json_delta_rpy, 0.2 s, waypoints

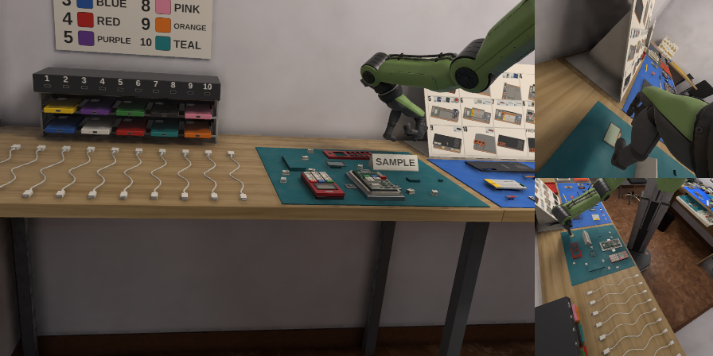R 394 -587 43, -6 5 -100, -81 -59 2, 30, tips 16 16 107, 16 78 107, 6 44 74, -10 40 66. Base. Camera 168 797 355, 39 -87 -31, -90 -43 7

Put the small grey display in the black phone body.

{"arm": {"position": {"x": 0.0, "y": -0.2, "z": -13.2}, "thumb": {"thumb_x": -0.3, "thumb_y": 0.3, "thumb_z": -0.8}, "index": {"index_x": -0.2, "index_y": 0.7, "index_z": -0.3}, "middle": {"middle_x": 0.0, "middle_y": 0.0, "middle_z": 0.1}, "ring": {"ring_x": 0.0, "ring_y": 0.2, "ring_z": 0.6}}, "base": {"forward": -0.2, "left": 0.0, "turn_left": 0.0}}
